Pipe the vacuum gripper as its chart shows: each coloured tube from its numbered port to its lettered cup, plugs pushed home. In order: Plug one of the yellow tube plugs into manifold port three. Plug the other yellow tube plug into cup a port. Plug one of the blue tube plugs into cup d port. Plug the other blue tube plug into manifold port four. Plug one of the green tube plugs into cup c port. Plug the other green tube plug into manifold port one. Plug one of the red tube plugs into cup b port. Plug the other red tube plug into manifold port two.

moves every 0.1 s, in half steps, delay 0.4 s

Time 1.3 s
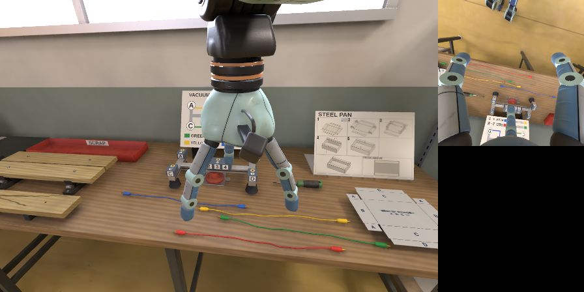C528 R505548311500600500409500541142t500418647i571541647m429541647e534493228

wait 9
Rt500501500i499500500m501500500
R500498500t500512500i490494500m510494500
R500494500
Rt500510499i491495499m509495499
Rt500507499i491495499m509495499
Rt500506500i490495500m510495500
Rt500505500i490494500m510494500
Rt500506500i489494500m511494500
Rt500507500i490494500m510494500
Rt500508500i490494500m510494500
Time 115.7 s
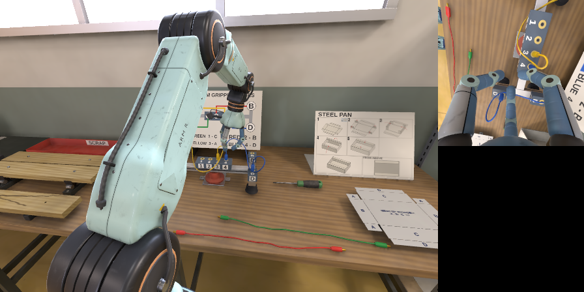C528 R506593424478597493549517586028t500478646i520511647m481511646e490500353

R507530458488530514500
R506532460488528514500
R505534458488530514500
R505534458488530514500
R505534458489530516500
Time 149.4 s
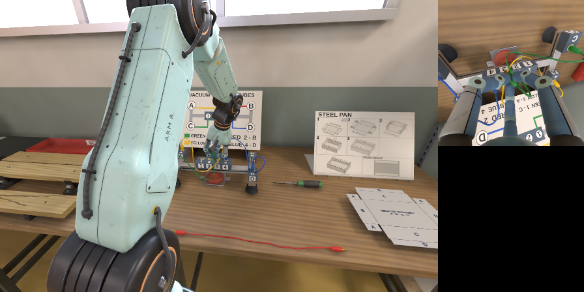C528 R490600427475592530432461562009t500490644i512504646m487505646e483490343

R476524529517504520500
R487530517511502513500m509499496
R494522506506500506500
hold
hold
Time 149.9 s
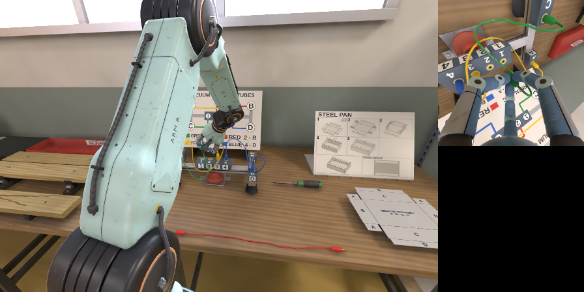C528 R480599440455575548448434554009t500490644i512504646m487505646e486495349

hold
hold
R498514501498502501500
R498524501494504502500
R501524502
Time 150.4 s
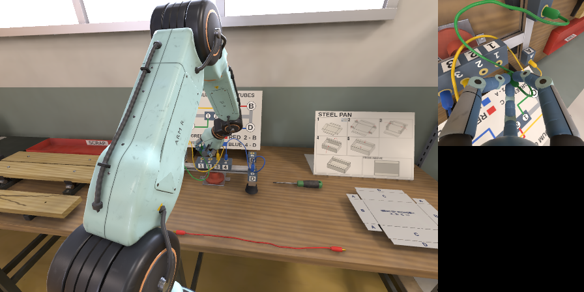C528 R479603442453571552451430552009t500490644i512504646m487505646e486497351

R501516502
Ri490499496
R499502498
hold
hold
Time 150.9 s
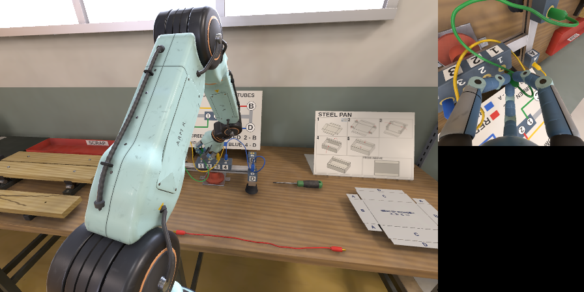C528 R479607442453572551452431554009t500490644i512504646m487505646e487499353

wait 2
R502502499502500499500
R502506499504498499500
R502506499
R500506500
R501504502
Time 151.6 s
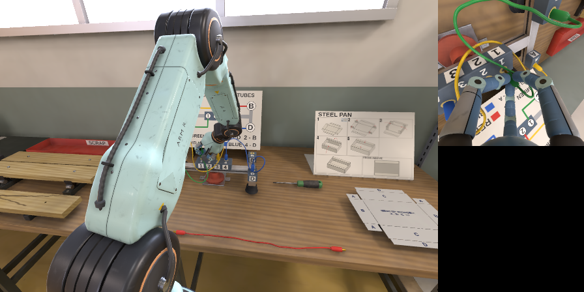C528 R479608442453572551452431554009t500490644i512505646m487505646e487500353

R501504502
Ri490499496
R500502500
hold
hold
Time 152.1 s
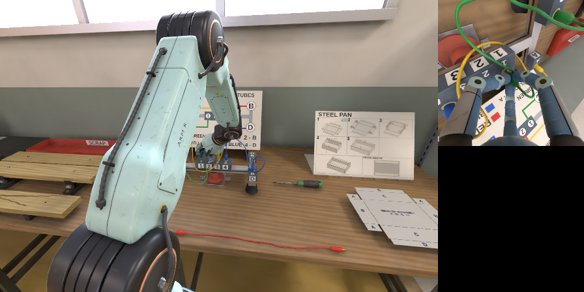C528 R479609442453572551451430553008t500490644i512505646m487505646e488500354

hold
Rt500501499i489498495m511498495
hold
R498502501494500496500i488498494
R497502503494500494500m512497495
R496502499504500492500t500501499i491496495m510496495
R498504494513500496500
R503506495513500506500t500501500
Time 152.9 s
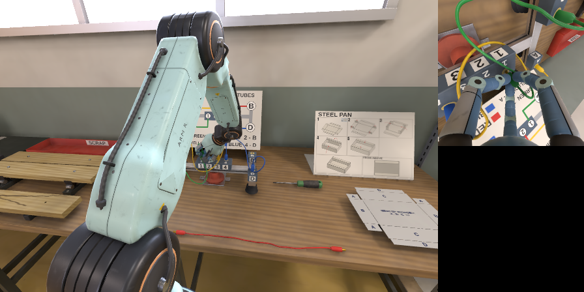C528 R479609442453572551451431553008t500491643i512505646m487505646e487500354

R506508500504500518500
R506506504490500516500i490498496
R502504508483500506500i490497495m511497495
R496502506486500490500
R492502502494500481500m511496495
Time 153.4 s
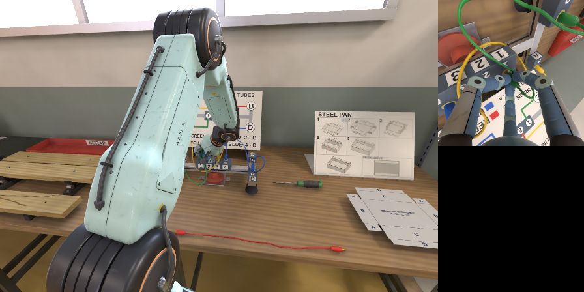C528 R479610441453570555451428550007t500492643i511504645m487505645e488501354

R493504498506500487500t500501500
R497506497514500498500i490497496
R501506497508500506500
R503504501498500507500
hold
